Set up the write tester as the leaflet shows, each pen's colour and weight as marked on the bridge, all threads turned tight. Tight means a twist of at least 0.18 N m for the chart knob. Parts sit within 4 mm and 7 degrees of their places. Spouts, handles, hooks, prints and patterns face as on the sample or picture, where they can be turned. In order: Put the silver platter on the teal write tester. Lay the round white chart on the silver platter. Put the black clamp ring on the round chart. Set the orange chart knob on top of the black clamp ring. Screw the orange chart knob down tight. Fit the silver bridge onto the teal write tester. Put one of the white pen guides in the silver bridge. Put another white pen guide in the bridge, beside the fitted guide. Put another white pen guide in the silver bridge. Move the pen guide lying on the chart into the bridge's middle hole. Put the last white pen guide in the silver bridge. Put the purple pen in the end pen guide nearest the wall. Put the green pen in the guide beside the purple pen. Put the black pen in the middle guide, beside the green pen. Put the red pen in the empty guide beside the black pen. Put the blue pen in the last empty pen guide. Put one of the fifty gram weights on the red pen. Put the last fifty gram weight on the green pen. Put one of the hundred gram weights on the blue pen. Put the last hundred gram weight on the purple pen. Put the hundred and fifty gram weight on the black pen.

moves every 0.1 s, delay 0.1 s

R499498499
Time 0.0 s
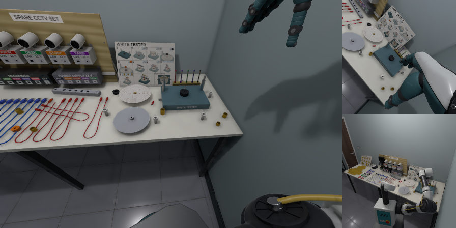C545 R556513333500600500456500590096t515488623i521606624m504606625r487607622l472604602e599493244

R499496499
R499492498e503496501
R499485498e504489500
R499478498501500500500e505481499
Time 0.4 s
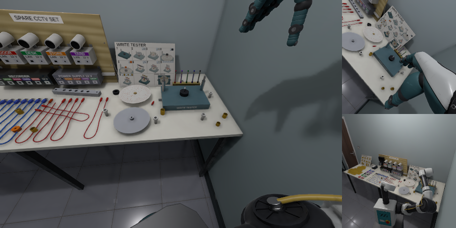C544 R556513334500600500455500590096t515488623i521606624m504606625r487607622l472604602e599492244

R499473498e502475499
R499469499e498471498
R499469499e498470499
R498473500e501473500
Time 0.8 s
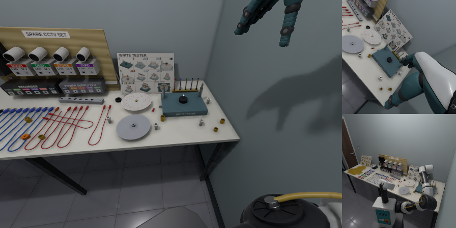C543 R554512337500600501455499589096t515488623i521606624m504606625r487607622l472604602e595491247

R498476500e503475501
R499476501e503476501
R499477500e503477501
R498476500e502476501
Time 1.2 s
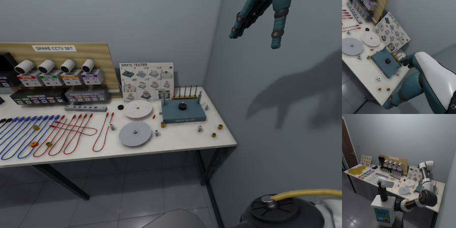C541 R552513341500600501455499589096t515488623i521606624m504606625r487607622l472604602e593490249

R497476500e502475501
R497475501e502475502
R498476501e503476502
R498476501e503477502
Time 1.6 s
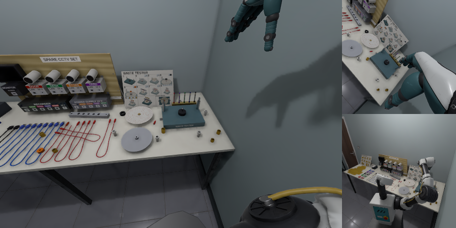C540 R551514344500600501455499589096t515488623i521606624m504606625r487607622l472604602e591490252

R498476501e503477502
R498476500e503476502
R498476500e503476502
R498477501e503478503
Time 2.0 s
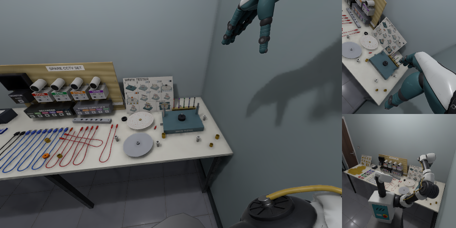C539 R550515346500600501455499589096t515488623i521606624m504606625r487607622l472604602e590490253

R498479501e504479503
R498483501499500500500e507482504
R498489501e508488504
R498495501e507496504
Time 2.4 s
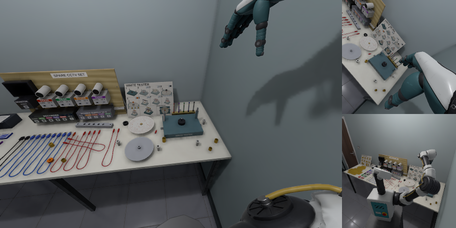C538 R549517347500600500455500589096t515488623i521606624m504606625r487607622l472604602e591490255

hold
hold
hold
hold
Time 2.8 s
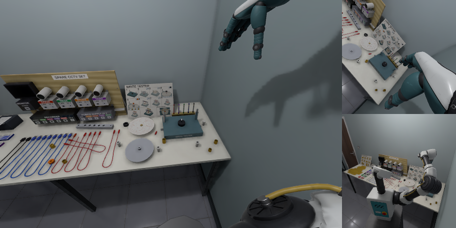C538 R549518347500600500455500589096t515488623i521606624m504606625r487607622l472604602e591491255

hold
hold
Ri501500500r500487501l500497502
Ri502500500m501500500r500460494l502476507
Rm502500500r502439468l506444494
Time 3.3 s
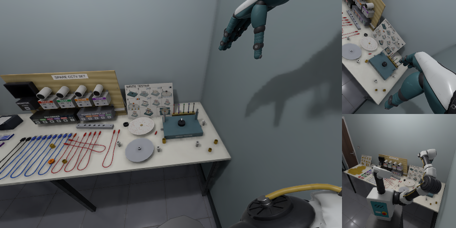C538 R549518347500600500455500589096t515488623i522605624m504606625r487599622l472602603e591491255

Ri502500500m502500500r503449451l507439465
Rr502475452l504461454
Rr501495473l502490464
Rl500500488
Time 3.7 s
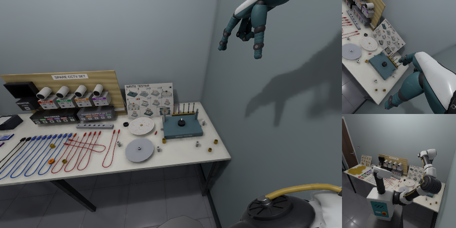C538 R549518347500600500455500589096t515488623i524605624m506606625r490540571l478538569e591491255

Rl501500498
Rl501500498 B502502499
Rl501500498 B506507496
B513513492
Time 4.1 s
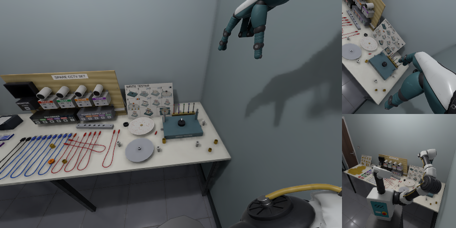C538 R549518347500600500455500589096t515488623i524605624m506606625r490540566l479538562e590491255

Rl500500499 B519520489
B526526486
B531532482
Rl500501499 B537537478
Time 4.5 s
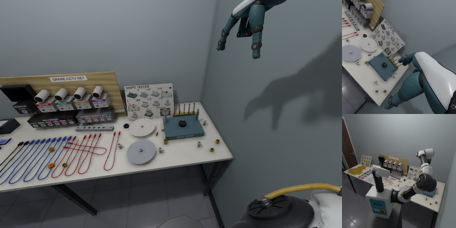C538 R548518347500600500455500589096t515488623i524605624m506606625r490540566l479538561e586489256

B540541476
B544544475
B548547473
B550549471
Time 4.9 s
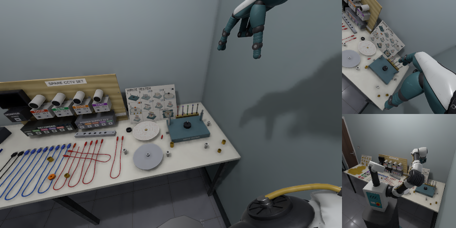C538 R549518347500600500455500589096t515488623i524605624m506606625r490540566l479539560e587490256

B552552470
B553553469
B554553469
B553552469
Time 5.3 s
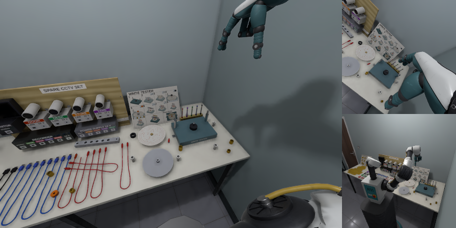C538 R549518347500600500455500589096t515488623i524605624m506606625r490540566l479539560e587490256

B550550471
B547547473
B545544474
B541541476
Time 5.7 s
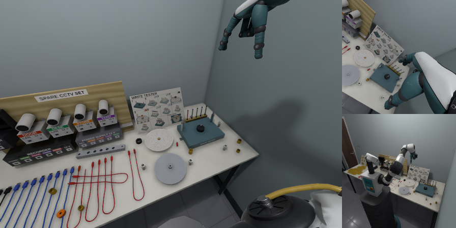C538 R550518347500600500455500589096t515488623i524605624m506606625r490540566l479539560e590491256

B537537479
B531532482
B526527485
B520520488
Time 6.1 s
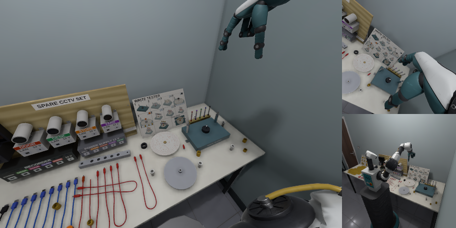C538 R550518347500600500455500589096t515488623i524605624m506606625r490540566l479539560e591491255

B515514492
B508508495
hold
hold
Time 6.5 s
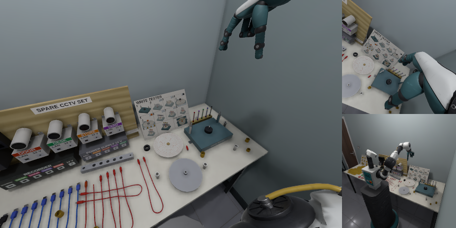C538 R550518348500600499455500589096t515488623i524605624m506606625r490540566l479539560e593491255

hold
R497498498
hold
hold
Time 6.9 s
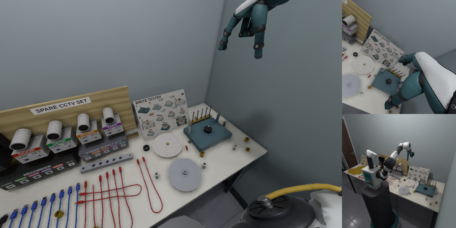C538 R549518347500600500455500589096t515488623i524605624m506606625r490540566l479539560e590490255

hold
hold
hold
hold
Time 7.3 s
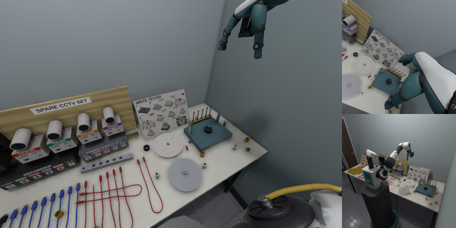C538 R549518347500600500455500589096t515488623i524605624m506606625r490540566l479539560e591491255

hold
R497499500
R496501502
R495504504499499501500
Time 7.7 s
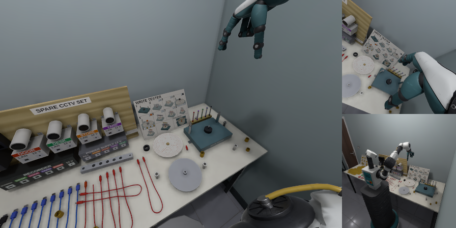C538 R549518347500600500455500589096t515488623i524605624m506606625r490540566l479539560e591490255

R493509507499497502500
R491514510498496503500
R489519512498495503500
R486524514498494504500
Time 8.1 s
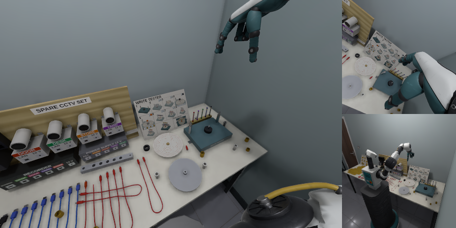C538 R547522350497600498452500588096t515488623i524605624m506606625r490540566l479539560e592492260

R483529515498493505500
R481533516497493506500
R479537516496492507500
R477542515496492508500
